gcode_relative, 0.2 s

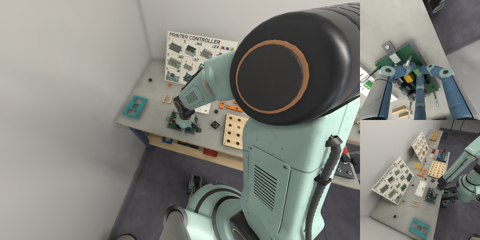R 302 278 37, 1 -1 -100, -51 86 -2, 14, tips 0 -19 146, 7 4 143, -15 10 146. Base. Camera 32 227 669, 44 13 -89, 28 -96 0

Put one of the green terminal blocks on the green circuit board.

G91 G1 X-0.8 Y-0.3 Z-4.5 A0.0 B0.0 C0.0 S0.4
M100 (thumb) -1.0 3.2 -1.2
M100 (index) -2.3 -1.8 -1.8
M100 (middle) 2.6 -2.3 -2.6
